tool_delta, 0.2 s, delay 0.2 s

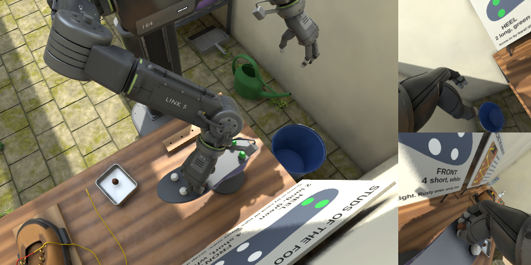R -16 670 191, 0 100 0, -61 0 -80, 11, tips 11 28 104, 21 51 105, 5 52 105, -8 34 50, -18 33 45. L 226 578 501, 0 100 0, -76 0 65, 53, tips 13 -7 104, 20 -72 106, 5 -72 105, -8 -34 55, -18 -33 50. Base. Camera 864, -3 90 44, 100 4 0

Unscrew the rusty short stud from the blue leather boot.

R501502498499500454489t504514495i497493498m500492497r500500497l500501498 L500500500500500500499t500500500i500500500m500500500r500499500l500500500 B500500500
